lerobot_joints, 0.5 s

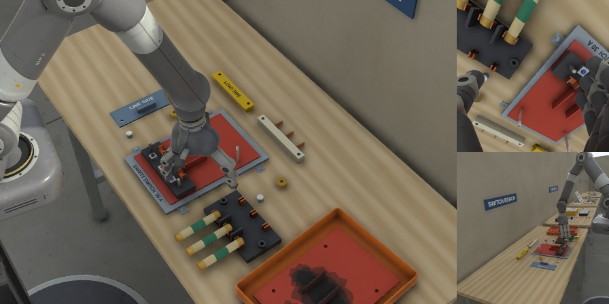R joints 18 30 11 128 -29 24 -126, 477 -72 986, 4 -4 -100, -67 74 -6, 136, tips 0 -81 176, 30 79 178, 0 79 179, -30 79 178. Torso joints 909. Base. Camera 135 -1093 2293, 25 61 -75, 91 -42 -4
{"j1.pos": 18.4, "j2.pos": 30.2, "j3.pos": 11.2, "j4.pos": 128.2, "j5.pos": -28.6, "j6.pos": 24.2, "j7.pos": -126.2, "grip.pos": 89, "thumb_x.pos": 0.0, "thumb_y.pos": -80.7, "thumb_z.pos": 175.7, "index_x.pos": 30.3, "index_y.pos": 79.5, "index_z.pos": 178.0, "middle_x.pos": 0.0, "middle_y.pos": 78.8, "middle_z.pos": 178.6, "ring_x.pos": -30.3, "ring_y.pos": 79.2, "ring_z.pos": 178.1, "t1.pos": 909.4, "forward.pos": 0.0, "left.pos": 0.0, "turn_left.pos": 0.0}

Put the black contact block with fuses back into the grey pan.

{"j1.pos": 12.9, "j2.pos": 35.0, "j3.pos": -1.3, "j4.pos": 120.8, "j5.pos": -22.0, "j6.pos": 25.0, "j7.pos": -107.1, "grip.pos": 91, "thumb_x.pos": 0.0, "thumb_y.pos": -81.6, "thumb_z.pos": 175.9, "index_x.pos": 30.3, "index_y.pos": 79.8, "index_z.pos": 178.5, "middle_x.pos": 0.0, "middle_y.pos": 79.2, "middle_z.pos": 178.5, "ring_x.pos": -30.3, "ring_y.pos": 79.1, "ring_z.pos": 178.7, "t1.pos": 909.5, "forward.pos": 0.0, "left.pos": 0.0, "turn_left.pos": 0.0}
